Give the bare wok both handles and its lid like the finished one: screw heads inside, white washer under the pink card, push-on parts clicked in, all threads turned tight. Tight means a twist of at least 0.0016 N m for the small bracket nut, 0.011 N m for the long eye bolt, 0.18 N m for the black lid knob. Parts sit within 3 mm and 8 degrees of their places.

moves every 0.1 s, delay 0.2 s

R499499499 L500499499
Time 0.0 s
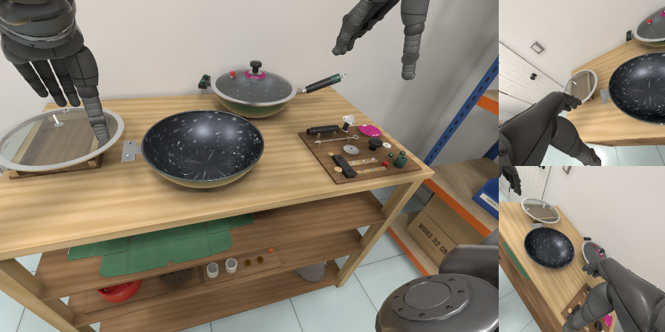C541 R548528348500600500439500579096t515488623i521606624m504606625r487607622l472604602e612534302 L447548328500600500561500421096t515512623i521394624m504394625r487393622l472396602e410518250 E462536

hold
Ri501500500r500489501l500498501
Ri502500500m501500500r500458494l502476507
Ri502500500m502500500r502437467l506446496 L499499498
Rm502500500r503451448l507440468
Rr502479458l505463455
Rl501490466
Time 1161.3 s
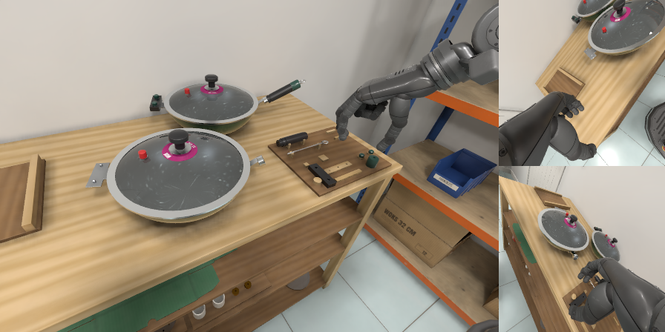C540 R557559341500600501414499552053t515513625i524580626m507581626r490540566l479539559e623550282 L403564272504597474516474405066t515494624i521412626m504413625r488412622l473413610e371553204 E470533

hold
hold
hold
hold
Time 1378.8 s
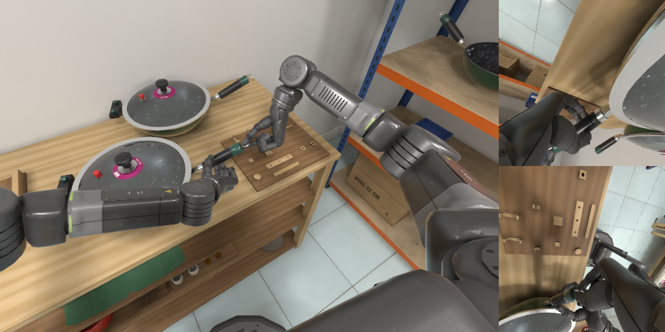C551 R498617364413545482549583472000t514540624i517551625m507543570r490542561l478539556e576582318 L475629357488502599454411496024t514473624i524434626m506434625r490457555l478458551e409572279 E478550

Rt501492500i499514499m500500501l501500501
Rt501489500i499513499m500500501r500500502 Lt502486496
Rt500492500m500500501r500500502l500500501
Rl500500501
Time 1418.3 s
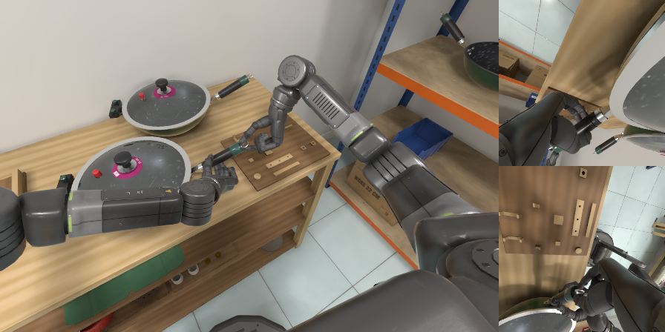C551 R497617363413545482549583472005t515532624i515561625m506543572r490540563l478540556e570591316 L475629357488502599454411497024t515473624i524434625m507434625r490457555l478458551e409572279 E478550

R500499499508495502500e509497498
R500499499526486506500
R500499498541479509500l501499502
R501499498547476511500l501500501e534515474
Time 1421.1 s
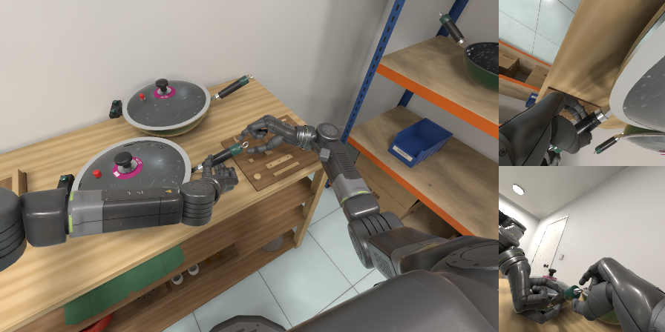C551 R498617364412545482452417528017t515525624i515569625m506543574r490540566l479539560e563616294 L475629357488502599454411496024t515473624i524434625m507435625r490457555l478458551e409572279 E478550

R500499498500500499500t500505500
Ri500497500
Rt500504500i500497500
Rt500504500i500497500
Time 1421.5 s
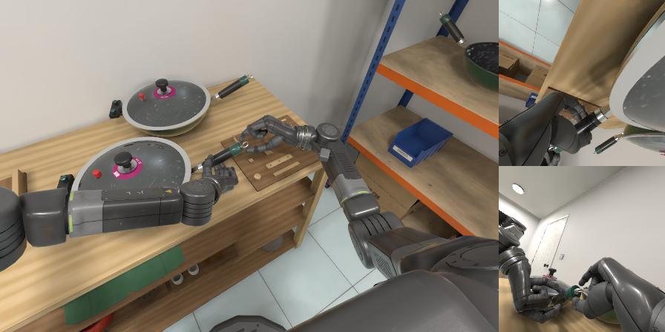C551 R498618364413545482451417528012t515528624i516567625m506543574r490540566l479539560e564616293 L475629357488502599454411496024t515473624i524434625m507435625r490457555l478458551e409572279 E478550

Ri500497500
Rt500504500i500496500
R499498499497502499500t500504500
R499499499481510496500t500504500i500496500
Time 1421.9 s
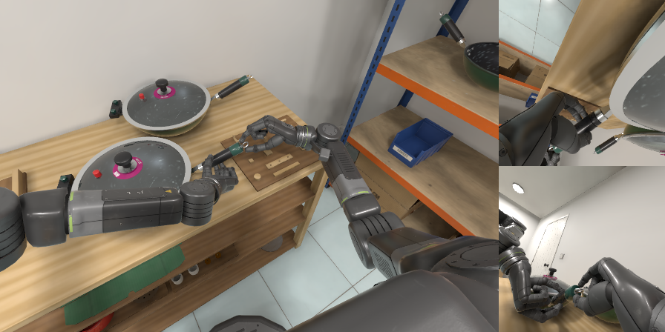C551 R498618364413545482451417528006t515533624i516563625m506543574r490540566l479539560e564616293 L475629357488502599454411496024t515473624i524434625m507435625r490457555l478458551e409572279 E478550

R500500499464519492500t500504500i500496500
R501499498459521491500t500504500i500496500e536504473
R500498498462520492500t500504500i501496500
R499498498465519493500t500504500i500501500e540486493
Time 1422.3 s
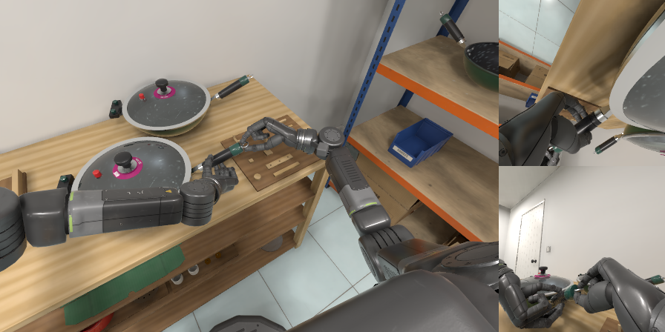C551 R498618364413546482455442568000t515538624i516558625m506543574r490540566l479539560e573619284 L475629357488502599454411496024t515473624i524434625m507435625r490457555l478458551e409572279 E478550

R499498498468518493500t500501500i500499500
R499499498469516494500t500504498i500495498m500500499r500500499l500500499
R499499498469516494500t501507497i502490497m500500497r500500497l501500497e512490506
R499498498467517493500t500505498i501493498e489506502
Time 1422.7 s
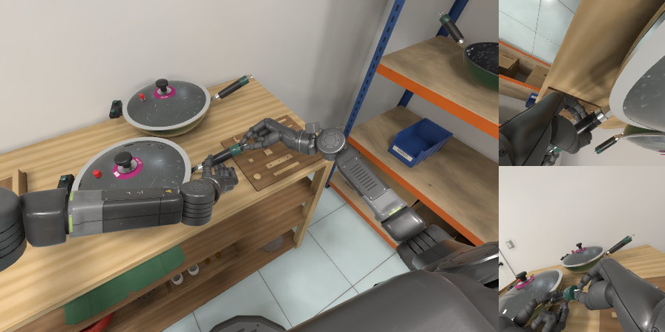C551 R498618364413546482470480593000t515541624i516558626m506543574r490540566l479539560e585614283 L475629357488502599454411496024t515473624i524434625m507435625r490457555l478458551e409572279 E478550

R499498499465519492500t501504499m500500497r500500497l501501497e478511504
R500499500473515494500t501504499i500496499m500500497r500500497l501500497
R500499500486508497500t501505498i501495498m500500497r500500497l500500498
Rm500500497r500500497l500500498
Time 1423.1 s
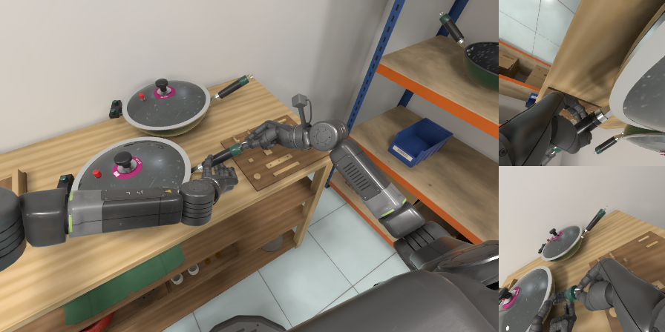C551 R497617363413545482494527596000t515543623i517553624m506544570r490540562l479540556e584613285 L475629357488502599454411497024t515473624i524434625m507434625r490457555l478458551e409572279 E478550

Rm500500497r500501497l500500498
Rm500500497l500501498
Ri500497499m500500497r500501498l500501498
Rt501503499i500499500
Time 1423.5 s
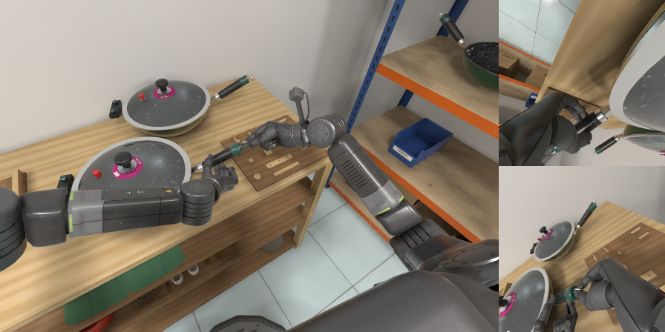C551 R498618364412545482498534594000t515543623i517551624m506544567r490541558l479539553e582613286 L475629357488502599454411496024t515473624i524434625m507434625r490457555l478458551e409572279 E478550

Rm500501499r499502499l500501500
R500499499499500499500t501501500i500501501m500501501r499501501
R500499499491505498500i500501500m500500502l500500502
R499499498481510496500r500500502
R499498498475513494500m500500502
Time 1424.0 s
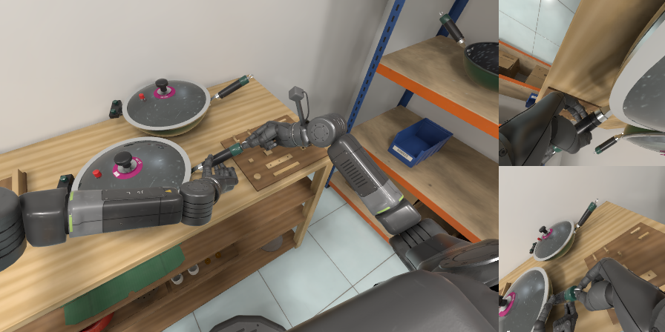C551 R498618364413545482499535594000t515543623i517552624m507545565r490542558l478541552e582613287 L475629357488502599454411497024t515473624i524434625m507434625r490457555l478458551e409572279 E478550

R499498498475513494500m500500501
R499499499483509496500t501502499i500499500
hold
hold
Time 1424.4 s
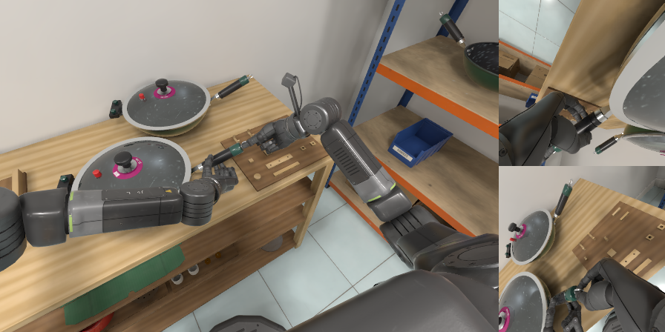C551 R498617364412545483518563575000t515543623i517552624m507544567r490542559l478541554e579611293 L475629357488502599454411497024t515473624i524434625m507434625r490457555l478458551e409572279 E478550

Rt501503500
Rt501504499
Ri500498500m500500499
hold
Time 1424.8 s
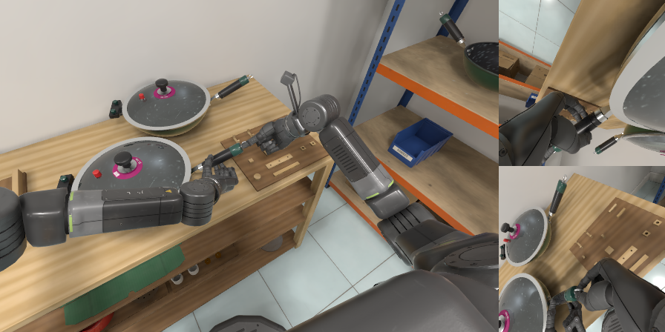C551 R498618364413545482519565574000t515543623i517552625m507544566r490542559l478541554e578611294 L475629357488502599454411497024t515473624i524434625m507434625r490457555l478458551e409572279 E478550

Ri500498499r500500499l501500499
Rt501504499i500497499
hold
R500499498498501499500t501505499m500500499
R499499498483508496500
R499499499466517493500
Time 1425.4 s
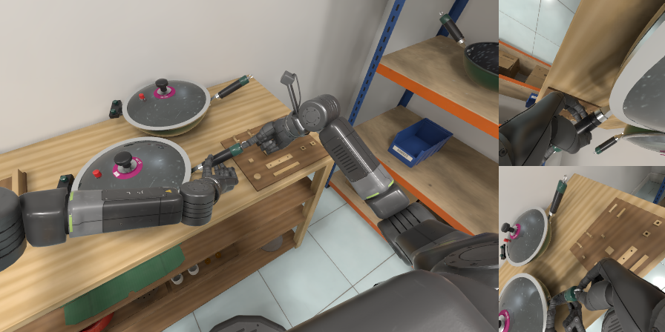C551 R498618364413545482519565574000t515542624i517551624m507544566r490542558l479541553e578611294 L475629357488502599454411497024t515473624i524434625m507434625r490457555l478458551e409572279 E478550

R498498499456523491500t501506498i500497499
R498498498454524490500t502507498i501496499r500500499e480474535
R498498497454523489500i501495498m500500499r500501498l500501499e493462537
R499499498456522490500t502508498i501494498m500501498e497459534
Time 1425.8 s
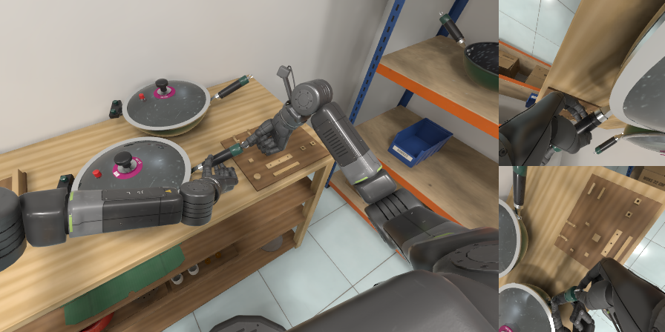C551 R498617364412545482536586537000t514543624i517551625m507544565r490542558l479541553e570607303 L475629357488502599454411497024t515473624i524434625m507434625r490457555l478458551e409572279 E478550

R500499499471515493500l500501499
R500499499488506497500t502507497i500495498e498489508
Rt503506498i501496499
Rt503505498i501497499m500499501r500500501
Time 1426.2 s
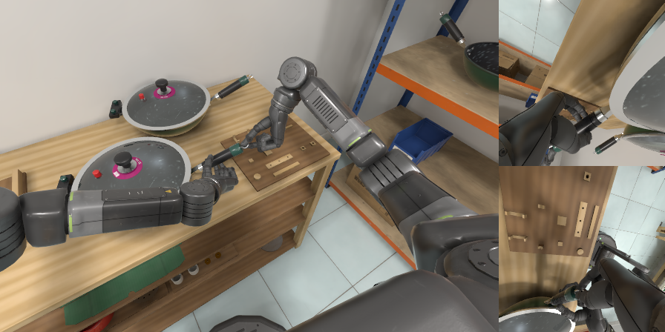C551 R498617364413545482548583474000t513543624i517551625m507545564r490543557l478542552e568593315 L475629357488502599454411497024t515473624i524434625m507434625r490457555l478458551e409572279 E478550

Rt502504499i500499499m500499502r500499502l501499501
Rm500499503l501499502
Rr500499502
Ri500498500m500500502l500499502
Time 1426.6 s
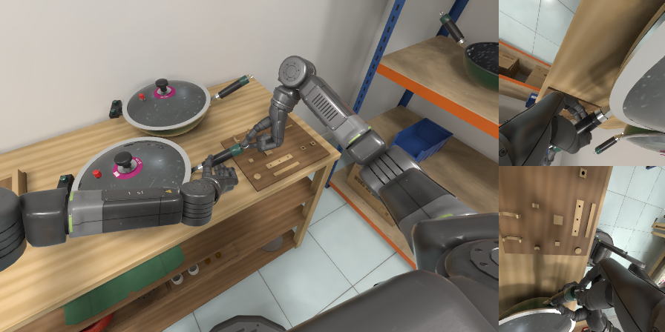C551 R498617363413545482549583472000t513542624i517552625m507544564r490542558l478542552e569593315 L475629357488502599454411497024t515473624i524434625m507434625r490457555l478458551e409572279 E478550

Rr500500501
hold
hold
hold
R500499499
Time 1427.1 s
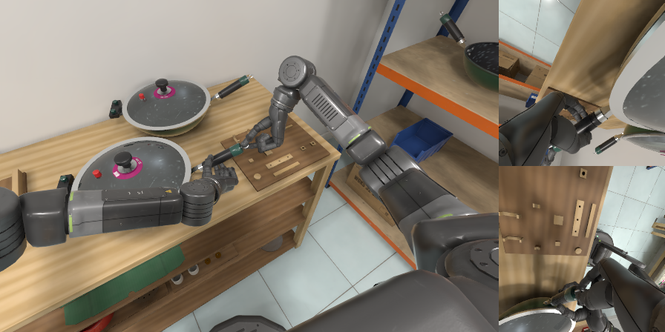C551 R498617363413545482549583472000t513542624i517552625m507544567r490542560l478540555e569593315 L475629357488502599454411497024t515473624i524434625m507434625r490457555l478458551e409572279 E478550

Rm500500501
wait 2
Rt501502499i500499499
Rt500501500i500499500e503496502
Rt500499500i500501500
Rt500497500i499504500r500500501
Rt501496500
Rt501496500i499505500
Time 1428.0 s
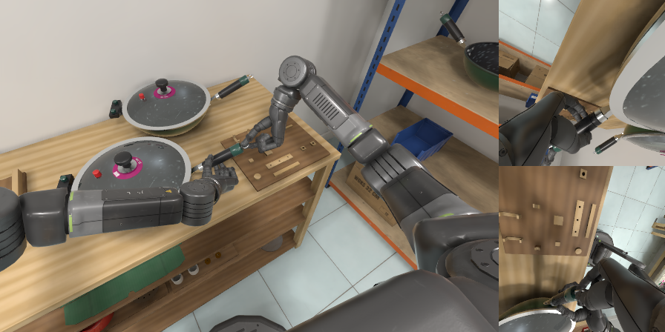C551 R498617363413545482549583472000t513541624i517552625m507544568r490542560l478540555e570592315 L475629357488502599454411497024t515473624i524434625m507434625r490457555l478458551e409572279 E478550

Rt501492500i499509501m500500502r500500502l500500502
R500499498503498501500t501487500i499513501m500499503r500499503
R500499498519490504500t501489500m500499504r500498503l500500503e518500493
R500499499536482508500r500499503
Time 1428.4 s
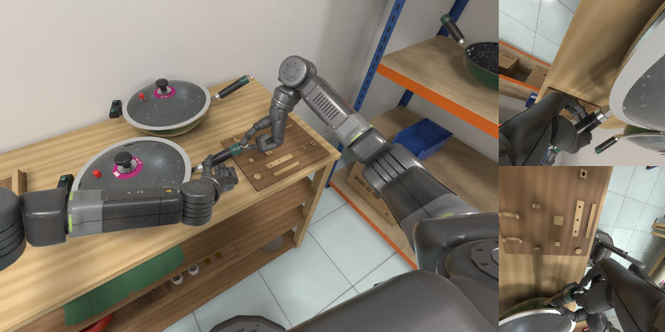C551 R498617363413545482549583472000t513536624i516558625m507544569r490542561l478540555e570592315 L475629357488502599454411496024t515473624i524434625m507434625r490457555l478458551e409572279 E478550

R500499498545477510500t501498500m500500502
R500499498547476511500l500500501e533514472
R499498499548475511500m499500501r500500501
R499498499547476510500
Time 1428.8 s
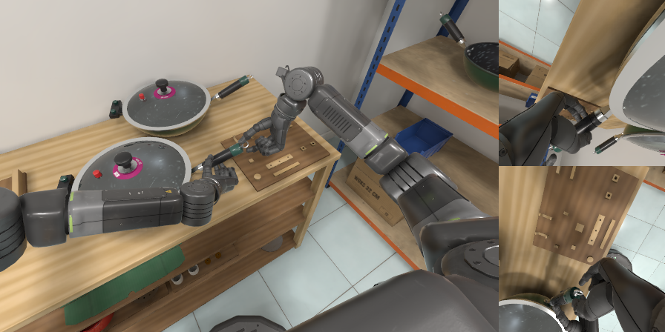C551 R498618363413545482542589519016t514525624i515568626m507543573r490540565l478540558e580594309 L475629357488502599454411496024t515473624i524434625m507434625r490457555l478458551e409572279 E478550

R500499499547476510500m500500501l501499501
R500499499546477511500
R500499500540480510500
R500499500533484508500
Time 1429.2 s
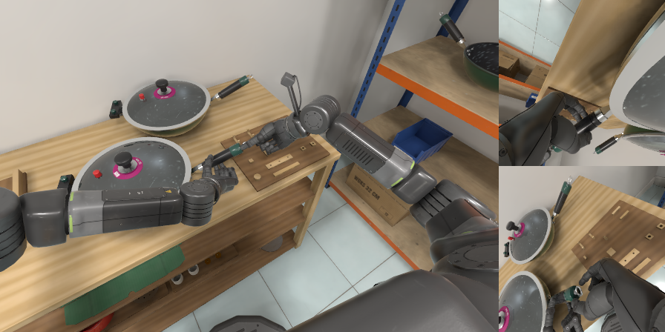C551 R498618363413546481511556582016t515525624i515568626m506543574r490540566l478540559e592599297 L475629357488502599454411497024t515473624i524434625m507434625r490457555l478458551e409572279 E478550

R499499500529485507500
R500499500528486506500
R500499500527487506500e485523487
R499499499527487506500e470536482
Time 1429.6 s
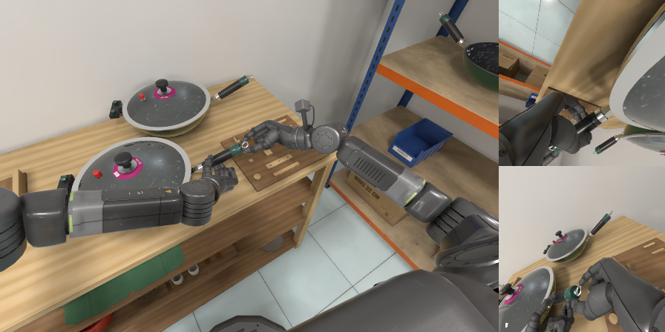C551 R498618364413545481482508598016t515525624i515568626m507543574r490540566l479539560e596601290 L475629357488502599454411497024t515473624i524434625m507434625r490457555l478458551e409572279 E478550

R499498498528486506500e455541483
R499498499533483507500e442537489
R499500498538481508500e437527501
R498500498542478509500
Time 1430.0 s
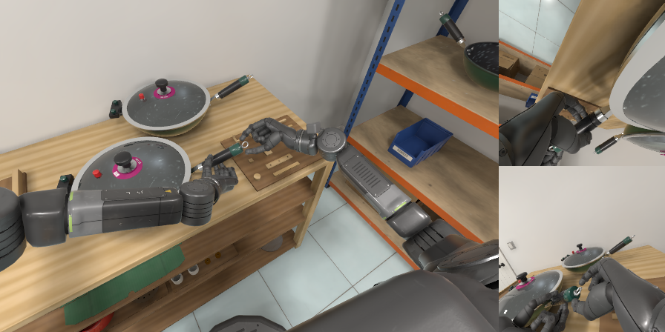C551 R498617364413545482465469588016t515525624i515568626m507543574r490540566l479539560e585613284 L475629357488502599454411496024t515473624i524434625m507434625r490457555l478458551e409572279 E478550

R499499499545477509500
R500497499534483507500
R500498498516492504500
hold
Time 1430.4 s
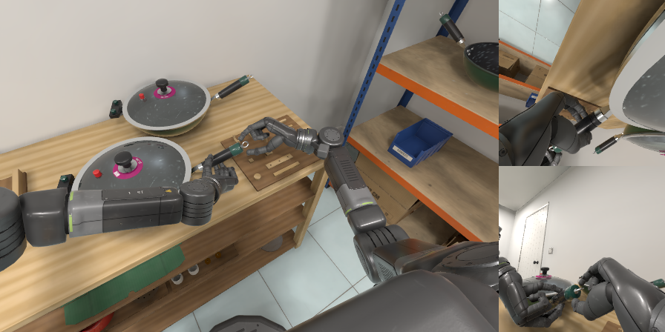C551 R498618364413545482452424543016t515525624i515568626m507543574r490540566l479539560e565618290 L475629358488502599454411497024t515473624i524434625m507434625r490457555l478458551e409572279 E478550

hold
hold
hold
hold
